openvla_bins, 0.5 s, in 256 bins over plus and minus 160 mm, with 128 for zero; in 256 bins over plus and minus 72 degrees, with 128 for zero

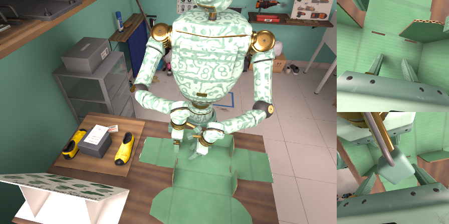R 48 139 911, 2 70 72, -19 71 -68, 95. L 115 204 961, -41 60 69, 18 -69 70, 49. Base. Camera 838, -1 -71 -70

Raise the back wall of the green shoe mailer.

128 135 126 128 128 128 222 139 75 90 127 136 120 102 128 128 128
